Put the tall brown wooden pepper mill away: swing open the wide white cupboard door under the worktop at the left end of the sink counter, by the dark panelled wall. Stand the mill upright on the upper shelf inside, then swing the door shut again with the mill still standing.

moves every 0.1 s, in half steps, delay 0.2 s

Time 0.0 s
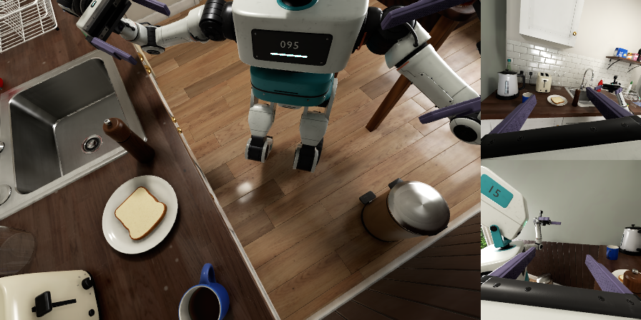C564 R441579371583507445445522420128e401636448 L548560311403507477476467591128e629629329

hold
R499502498 L496508500499500498500
R498504496503500501497 L486522497500498496492
R495508493506500504500 L470544495498498490500
R492510492509498507494 L456566494498496486494
R492514490510498509500 L447582492499496481500
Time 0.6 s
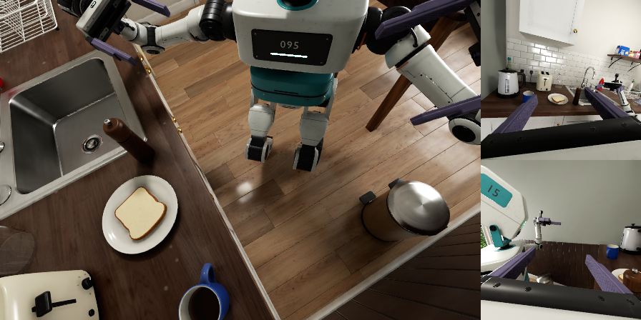C564 R441580371583509445444523420128e401636448 L546564311403509476474468591120e629630330

R491514489513498510500 L442588491499496481494
R488514487513500510500 L440590492498496479500e487522499
R488514487512500508495 L440590492498496479493
R491516489512500508500 L440588492498496479500
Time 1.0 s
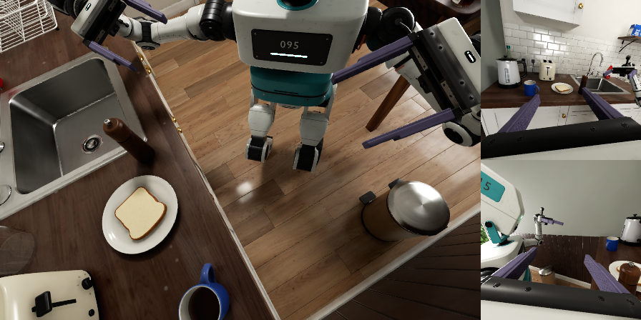C564 R439582368583519447444526421122e399630448 L534582309406522473467474591108e628635331

R491516489511500511500 L443590493499496481494
R489514489511500511500 L445590492499496481500
R489514489513498510495 L442590491501496480494
R490516487512500508500 L442590491500498478500
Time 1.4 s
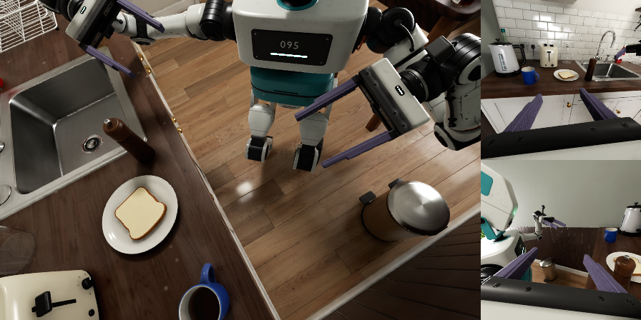C564 R437586366581529449442528423117e397624447 L521602307411535470461480590095e625639330

R490516487510500509497 L443590493500498478493
R489514489511500511500 L443588493501498480500
R489514489511500511500 L443588493501498480494
R488516487511500511500 L445590492502498480500
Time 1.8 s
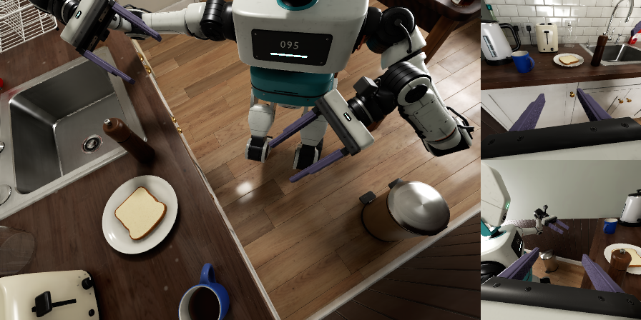C564 R435589364580537452441531425109e396618446 L510619306418547468458486589082e617642327

R488516487511500511495 L445588492502496480494
R489514489511502511500 L443588493502498480500
R489514489511502511497 L443588493503498481494
R488514487511500511500 L443588493503498481500
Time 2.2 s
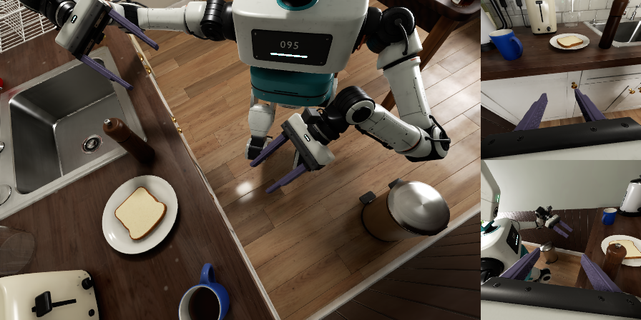C564 R432592361576549457438532428104e395611444 L496641304427561467454493588070e606645325

R488514487511500511500 L441586494503500481495
R489514489511502511500 L434578501501500482500
R487516490511502511496 L427570511503498486500
R487514490510502509500 L425548522503498490500
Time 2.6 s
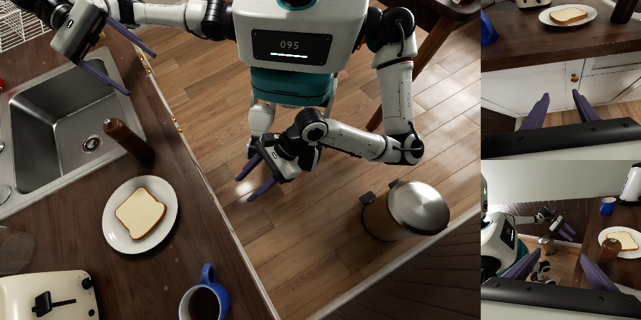C564 R430595358571558461435533431101e394605442 L483660303437571469453497588059e592648324

R490512491508500508500 L429522532500500496500e425506512
R492508492505500507500 L443504530
R496506495504502505500 L463500522
R498504496 L480500510
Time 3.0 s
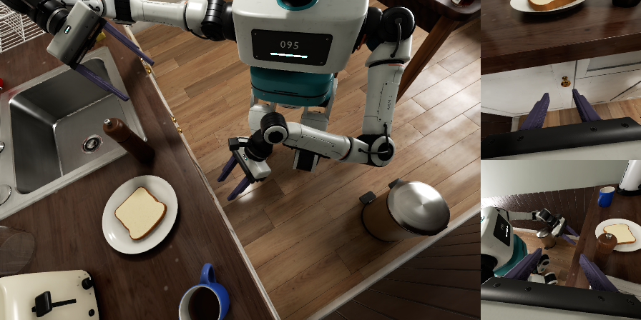C564 R427598356567565465433533434097e395599439 L467669308442575469452500588059e575650325

R499502498501500502500
R500500500
hold
hold
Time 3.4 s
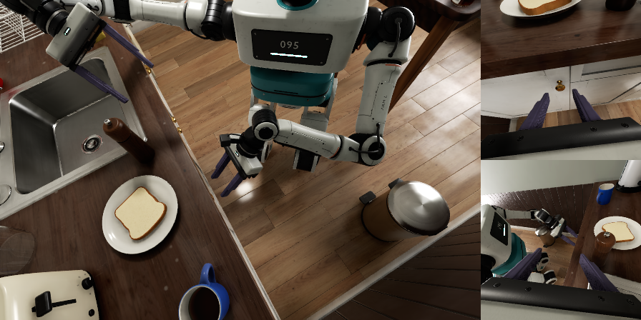C564 R427599356566567465432533435097e395598439 L463669310442575469452500588059e570650326

hold
R499500498
R499500498500502500500
R498502496501504502500
R498502494499504503500
R499504492498504505500
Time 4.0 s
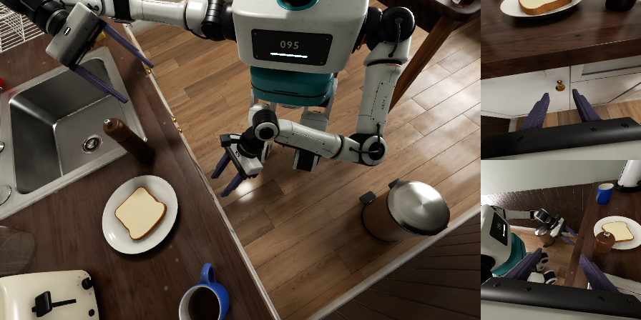C564 R427599355565567465431533435097e395598439 L463669310442575469452500588059e570650326

R497504493498506505500e502492506
R496504491498506505500e503490507
R494504490498508505500e502492506
R494506490499510507500e502498510
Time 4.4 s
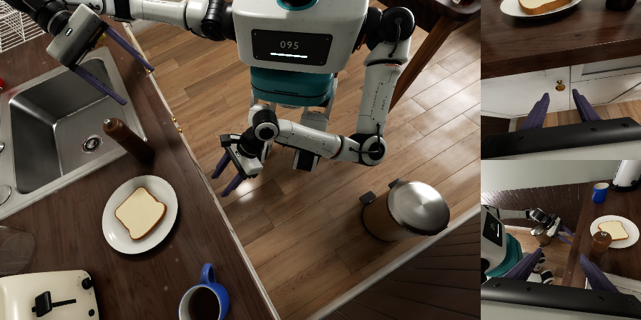C564 R426600354562569462428531438097e395597440 L463669310442575469452500588059e570650326

R492506490497510508500e503498512
R491506489497510508500e503498514
R488506487497510508500e504494509
R488506487496512506500e504498516
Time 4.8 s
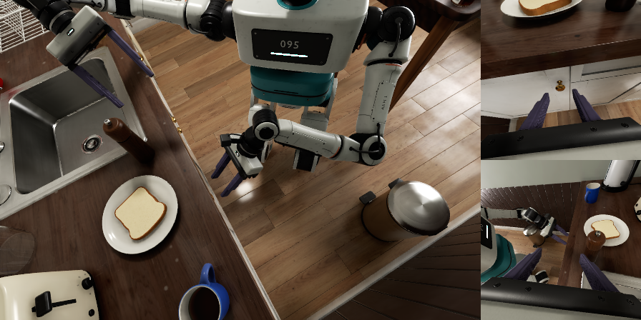C564 R424601352555571456422525443097e395596442 L463669310442575469452500588059e570650326

R487506488494512507500e504500516
R485506489495512509500e504500516
R485506489495512509500e504500516
R485504489494512507500e505500517
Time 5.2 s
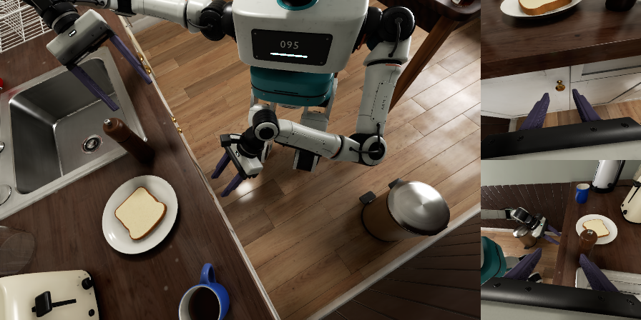C564 R422602349547572449416519449097e396596445 L463669310442575469452500588059e570650326

R483506490493514505500e504504516
R481506491493514505500e504506516
R484504492492512506500e505506517
R484506492492510506500e504508516
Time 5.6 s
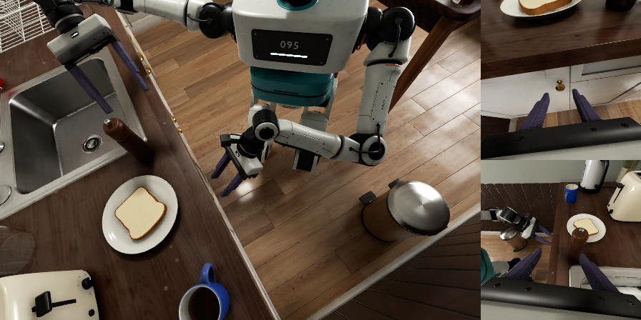C564 R418603347539572443411513456097e397596448 L463669310442575469452500588059e570650326

R484506492491510504500e504510516
R484504492491510504500e504510516
R488504492493510503500e503512512
R490504491493508503500e502514510
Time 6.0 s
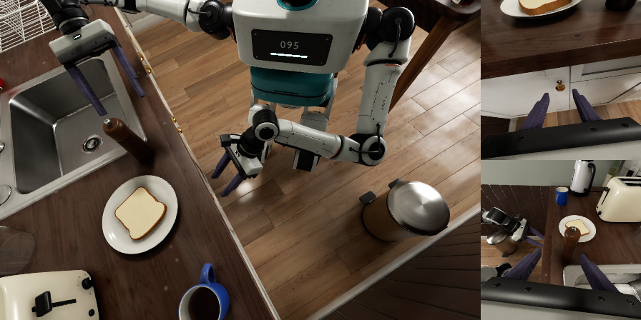C564 R415605345531569435407507463097e398598452 L463669310442575469452500588059e570650326

R490504491492508501500e502516510 L500500500
R491502493492506501500e502514510
R493502494492506501500e501516508
R495502493494504500500e501514508
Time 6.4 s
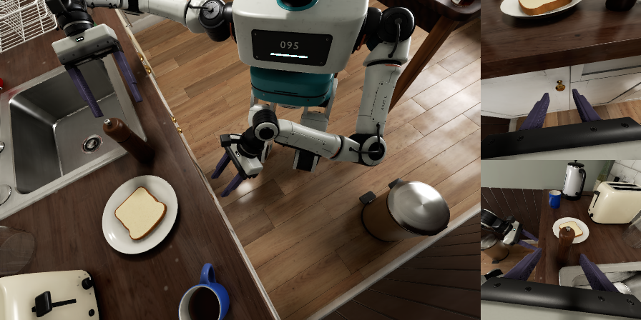C564 R412605343526566429405503469097e399601454 L463669310442575469452500588059e570650326

R497502493494504500500e502508504
R498502494494504500500e502508504
R498502494
R498500496496502500500e499510503
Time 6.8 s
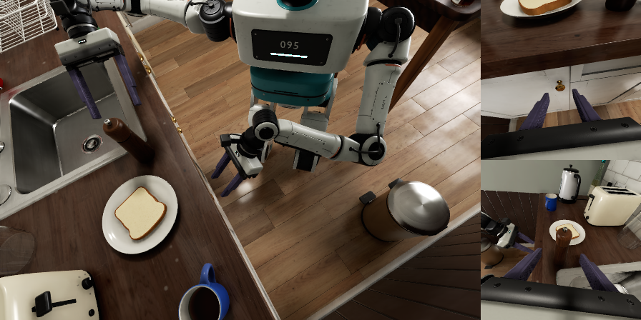C564 R411606341523562425404501472097e399604456 L463669310442575469452500588059e570650326

R500502496
hold
R499502498498500501500
hold
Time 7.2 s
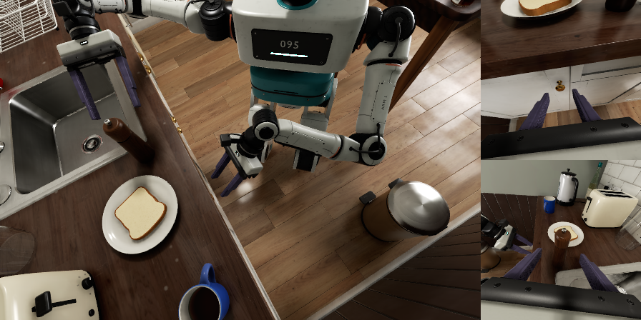C564 R411606340521559422403500474097e399606456 L463669310442575469452500588059e570650326

hold
R501500497 L498502501
R504510488 L492510497
R508522473500500500492 L485520491
